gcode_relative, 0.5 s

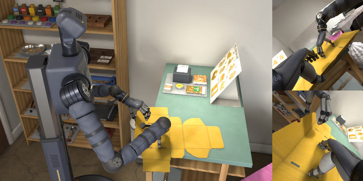R 463 -89 856, 1 1 -100, 17 99 1, 90, tips 16 -6 124, 21 99 125, 4 98 124, -12 99 122, -27 98 105. L 381 39 910, 36 -26 -90, -73 52 -44, 63, tips 16 -6 125, 21 -84 126, 4 -84 125, -12 -85 122, -27 -87 109. Base. Camera 208 -1282 1951, 9 84 -54, 99 -12 -2

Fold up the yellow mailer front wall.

T1 G91 G1 X0.0 Y0.0 Z0.0 A0.0 B0.0 C0.0 S90.7
T1 M100 (thumb) -1.0 1.0 0.3
T1 M100 (middle) -1.0 2.3 1.6
T2 G91 G1 X50.1 Y-4.6 Z10.1 A4.5 B6.0 C7.7 S47.3
T2 M100 (thumb) -1.1 -2.9 -1.1
